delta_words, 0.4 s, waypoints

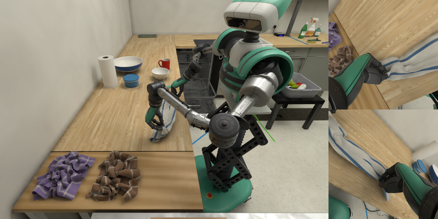R 79 579 970, 1 100 0, -100 1 -3, 0, tips 17 44 124, 21 57 125, 4 49 126, -12 48 122, -28 50 109. L -23 572 684, 53 85 0, 85 -53 -1, 0, tips 15 -39 125, 21 -52 126, 3 -48 126, -13 -47 122, -28 -49 109. Base. Camera 1557, -1 57 82, 100 1 0

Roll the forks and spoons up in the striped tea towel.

R right 3 down 4 tipright 1t500519491i499491497m501493497r500500500l500500499 L right 38 up 9 near 17 tipleft 7t501479492i499512495m501506497r500500500l500500500 B500500500
